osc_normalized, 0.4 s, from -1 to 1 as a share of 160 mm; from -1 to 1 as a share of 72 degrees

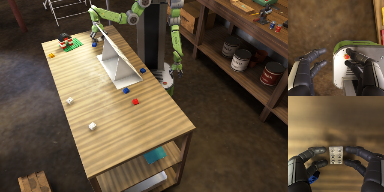R 141 -457 798, 0 0 -100, -48 88 0, 43, tips 18 -29 131, 18 29 130, -18 29 130, -18 -29 130. L 249 206 442, 0 0 -100, 0 -100 0, 49, tips 18 33 146, 18 -33 146, -18 -33 146, -18 33 146. Base. Camera 1816 -148 1865, -68 2 -73, 5 100 -2

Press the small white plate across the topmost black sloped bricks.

[0.001, 0.000, -0.003, 0.000, 0.000, 0.000, 0.51, 0.000, 0.044, -0.001, 0.000, -0.033, -0.001, 0.000, -0.033, -0.002, 0.000, 0.036, -0.002, 0.000, 0.000, 0.000, 0.000, 0.000, 0.000, 0.21, 0.000, 0.000, 0.000, 0.000, 0.000, 0.000, 0.000, 0.000, 0.000, 0.000, 0.000, 0.000, 0.000, 0.000, 0.000]
